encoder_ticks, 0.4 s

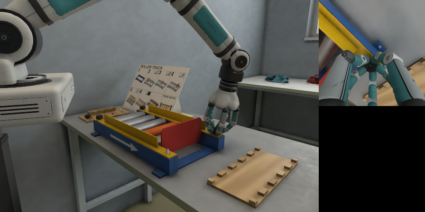R joints -3 52 82 10 54 71, 649 73 83, -14 13 -98, 25 -95 -17, 21, tips 0 -22 144, 15 -12 145, 11 11 144, -9 16 145, -21 -4 147. Torso joints 732. Base. Camera 251 -632 378, 25 93 -26, 97 -26 -2
2008,2644,2976,2164,2659,2861,21,0,-22,144,15,-12,145,11,11,144,-9,16,145,-21,-4,147,732,0,0,2048

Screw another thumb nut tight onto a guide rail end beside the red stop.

2010,2652,2965,2170,2678,2963,6,0,-8,137,-4,14,127,-9,2,134,-8,-9,133,14,-11,124,732,0,0,2048
